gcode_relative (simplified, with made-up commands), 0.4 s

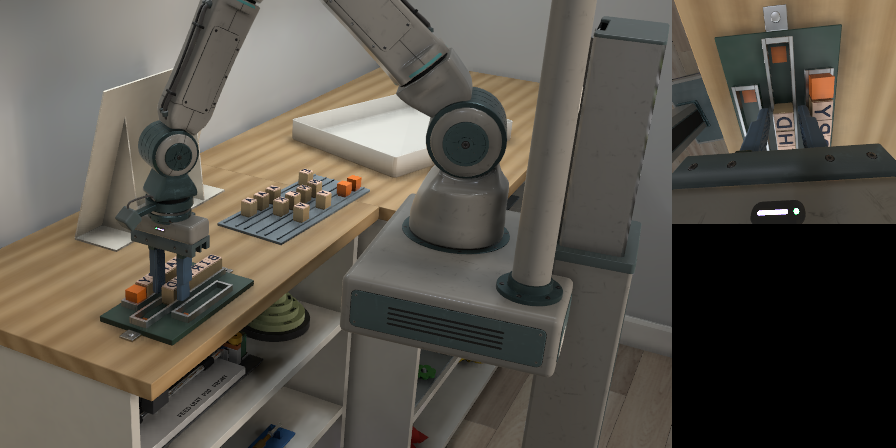R 450 192 837, 0 0 -100, 99 -12 0, 34. Base. Camera -176 1294 1505, 29 -87 -40, -94 -34 5

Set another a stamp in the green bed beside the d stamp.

G91 G1 X5.1 Y-44.2 Z52.1 A-0.1 B-0.1 C-0.5 S33.9
